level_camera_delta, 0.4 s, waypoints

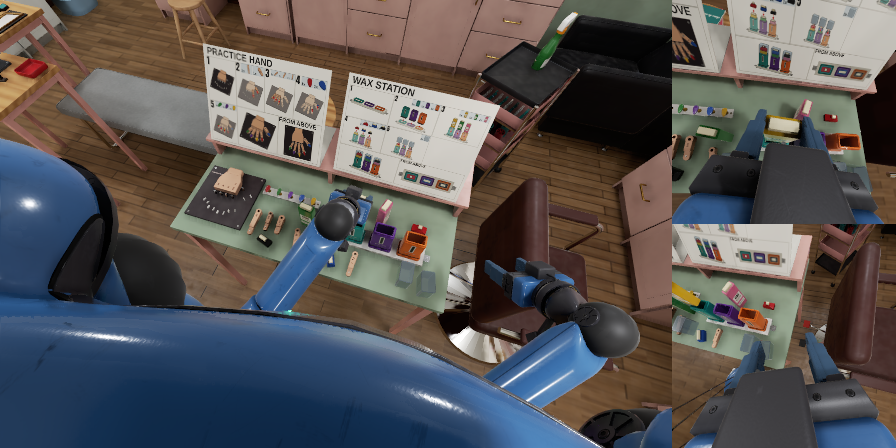R 371 601 200, -5 74 67, 100 0 7, 60. L 59 647 407, 28 68 68, 92 0 -39, 49. Base. Camera 902, 0 89 45, 100 0 0

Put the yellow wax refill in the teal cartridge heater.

R500500500 L498558501500490499490 B500500500
